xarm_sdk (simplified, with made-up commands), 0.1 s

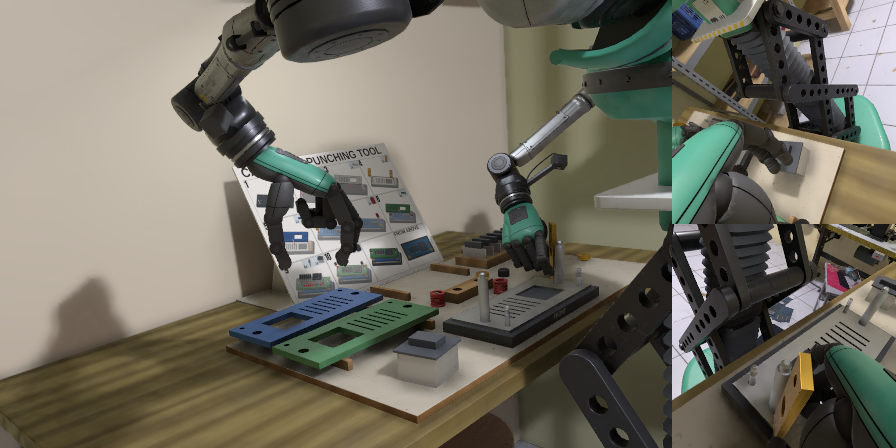R 295 -194 848, -36 -17 -92, -42 91 0, 30, tips 16 16 107, 16 78 108, 6 43 74, -10 40 66, -22 39 60. L 310 350 1004, 0 0 -100, 64 77 0, 52, tips 15 -13 124, 24 -81 126, 6 -81 125, -10 -40 66, -21 -39 59. Base. Camera -255 831 1178, 72 -67 -18, -69 -72 -9
right.set_servo_cartesian([294.9, -194.5, 848.5, -180.0, -23.7, -154.9])
right.set_gripper_position(267)
right.move_thumb(15.9, 15.7, 107.0)
right.move_index(15.8, 78.2, 107.6)
right.move_middle(6.3, 43.5, 73.8)
right.move_ring(-10.1, 40.2, 65.7)
right.move_little(-21.7, 38.8, 59.7)
left.set_servo_cartesian([309.7, 350.0, 1003.8, 179.7, 0.0, 140.3])
left.set_gripper_position(463)
left.move_thumb(14.8, -13.3, 124.3)
left.move_index(23.8, -80.7, 125.6)
left.move_middle(6.2, -80.6, 124.9)
left.move_ring(-10.1, -40.4, 65.8)
left.move_little(-21.1, -39.4, 59.4)
base.move(0.0, 0.0, 0.0)

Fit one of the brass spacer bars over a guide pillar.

right.set_servo_cartesian([295.0, -194.4, 857.2, -180.0, -23.7, -154.9])
right.set_gripper_position(265)
right.move_thumb(15.6, 16.3, 106.8)
right.move_index(15.8, 78.0, 107.6)
right.move_middle(6.0, 44.1, 73.6)
right.move_ring(-10.2, 40.2, 65.5)
right.move_little(-21.2, 39.3, 59.4)
left.set_servo_cartesian([309.8, 350.1, 1003.8, 179.7, 0.0, 140.3])
left.set_gripper_position(468)
left.move_thumb(14.6, -13.4, 124.8)
left.move_index(23.8, -81.2, 125.6)
left.move_middle(6.2, -80.4, 124.9)
left.move_ring(-10.1, -40.4, 65.7)
left.move_little(-20.7, -39.4, 59.4)
